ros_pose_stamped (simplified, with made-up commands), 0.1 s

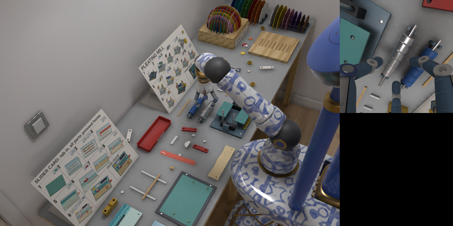R 503 -221 75, -7 0 -100, 100 -1 -7, 56, tips 0 -36 147, 31 17 147, -31 18 147. Base. Camera -65 815 1290, 42 -54 -73, -84 -53 -9
pose: {position: {x: 0.5031, y: -0.2205, z: 0.0749}, orientation: {x: -0.709, y: -0.705, z: 0.022, w: 0.025}}
gripper: {position: 0.0558}
thumb: {thumb_x: 0.0000, thumb_y: -0.0363, thumb_z: 0.1470}
index: {index_x: 0.0311, index_y: 0.0175, index_z: 0.1468}
middle: {middle_x: -0.0311, middle_y: 0.0176, middle_z: 0.1467}
base: {forward: 0.0000, left: 0.0000, turn_left: 0.000}

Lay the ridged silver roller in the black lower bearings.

pose: {position: {x: 0.5033, y: -0.2206, z: 0.0676}, orientation: {x: -0.702, y: -0.711, z: 0.022, w: 0.021}}
gripper: {position: 0.0562}
thumb: {thumb_x: 0.0000, thumb_y: -0.0364, thumb_z: 0.1471}
index: {index_x: 0.0315, index_y: 0.0176, index_z: 0.1468}
middle: {middle_x: -0.0315, middle_y: 0.0178, middle_z: 0.1468}
base: {forward: 0.0001, left: 0.0002, turn_left: 0.000}
